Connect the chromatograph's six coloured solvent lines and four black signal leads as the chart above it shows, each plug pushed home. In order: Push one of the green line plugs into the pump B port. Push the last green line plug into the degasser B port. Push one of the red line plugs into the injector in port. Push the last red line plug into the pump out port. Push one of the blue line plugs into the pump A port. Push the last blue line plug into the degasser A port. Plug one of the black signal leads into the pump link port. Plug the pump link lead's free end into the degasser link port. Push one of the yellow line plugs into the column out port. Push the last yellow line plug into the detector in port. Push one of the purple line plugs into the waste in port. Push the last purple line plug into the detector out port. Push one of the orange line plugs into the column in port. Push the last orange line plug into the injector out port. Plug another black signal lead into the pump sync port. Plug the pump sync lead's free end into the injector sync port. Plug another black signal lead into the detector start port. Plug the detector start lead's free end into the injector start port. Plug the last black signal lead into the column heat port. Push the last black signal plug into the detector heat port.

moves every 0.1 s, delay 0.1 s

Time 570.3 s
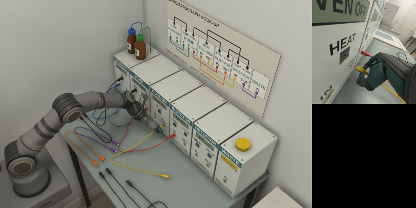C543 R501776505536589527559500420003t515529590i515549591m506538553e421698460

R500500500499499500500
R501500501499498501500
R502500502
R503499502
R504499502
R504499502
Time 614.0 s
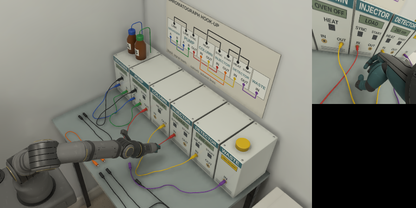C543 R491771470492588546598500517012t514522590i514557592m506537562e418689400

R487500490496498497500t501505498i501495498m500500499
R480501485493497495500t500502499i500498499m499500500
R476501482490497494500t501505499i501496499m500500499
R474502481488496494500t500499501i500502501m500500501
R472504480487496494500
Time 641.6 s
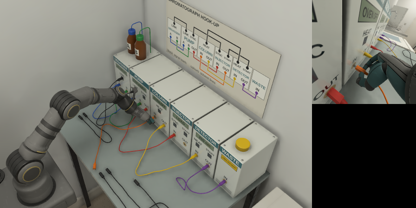C543 R492776519535588533569501427003t516528590i515549591m506538553e418698464

hold
R501499501501502499500t501508496i502492496
R500498501502504497500t501513493i502488493
R500498502502505497500t502516491i503485490
R501498502502505497500t502517490i502483488
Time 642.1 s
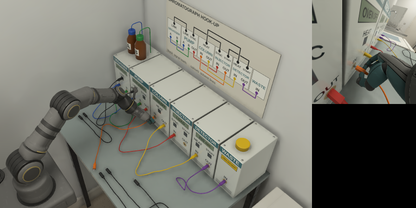C543 R492776519537587533567500426002t516529590i518549592m506538553e418698465

Rt502518490i501481486
R501499502i503481486
R502499503
R503499504
R504499505
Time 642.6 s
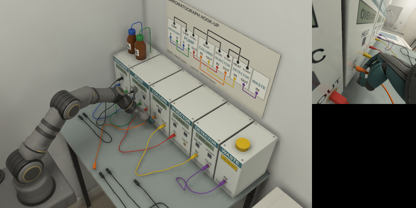C543 R492776520540586533564500423001t515530589i515549592m506538553e418699466

R505499506
R506500507
R506500507
R507500508
R507499508
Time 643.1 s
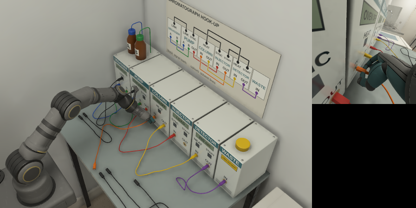C543 R493776521540586533564500423001t514530589i515549591m506538553e419701466

R507500507
R504499505
R503499503
R501499501
R500499500e496496501
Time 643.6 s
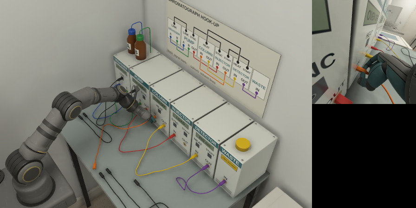C543 R494776521540586533564500423001t514530589i515549592m506538553e419701467

R499499499
R499499499
hold
hold
hold
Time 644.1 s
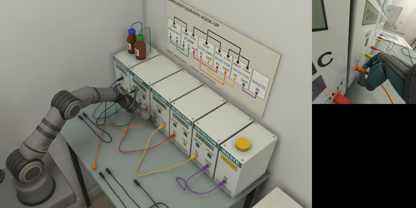C543 R494776521540586533564500423001t515530590i515549591m506538553e418700467

R500498500499500502500t503514493i503485491
R500498500498500503500t501505498i501494497
R500498500498500503500t500499500i500501500
R500499500497500503500t500499500
R500498499497500503500t500498500i500501500
R498497498497500503500t500498499i500501499
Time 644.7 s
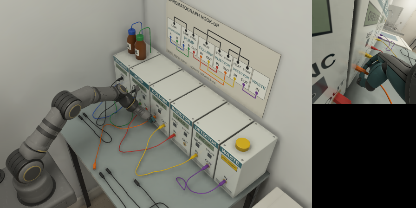C543 R493776521537588531564500423004t515528590i515551592m506538553e419701467

R496494496498500503500t499494500i499506499m500500501
R494491494498500503500i499506499m500499504
R495492495t500497501m500500505
Ri500501500m500500505
R499498498m500500505
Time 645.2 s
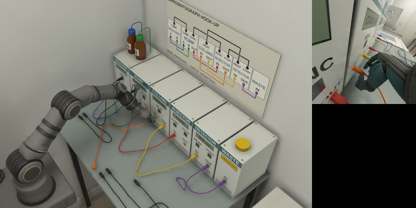C543 R492773520534590528564500423012t514523590i514557591m506538557e418699465

hold
Rm500499504
hold
R499499499t500498500i500502500
R496498496
R491497492
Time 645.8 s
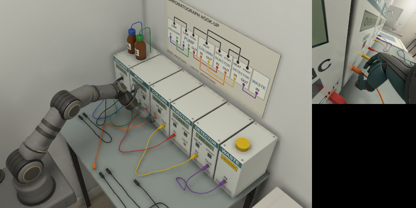C543 R491773519534590528564500423012t515522591i514557591m506537563e418698465

R482495486502504501500
R473494479504509503500
R462492471507517504500
R454492464508525505500
R448493460509531505500
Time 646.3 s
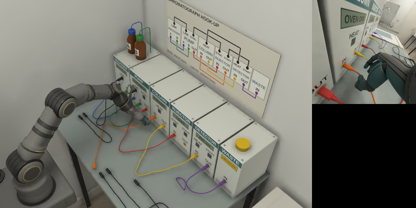C543 R483771512535589529556505417014t515521591i514558591m506537563e413690460

R445495457509535505500
R443497456508536504500
R443499456506536503500
R443501456504536502500
R443503457501536501500
